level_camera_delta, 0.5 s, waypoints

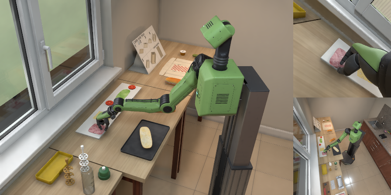R -243 1250 1543, 0 100 -1, -95 0 31, 5, tips 15 31 124, 16 59 126, 6 44 74, -10 40 66. Base. Camera 1281, 1 55 84, 100 -2 0

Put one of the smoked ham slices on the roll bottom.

R500488501498499524495t500509500i501488499m500500499r500500500 B500500500
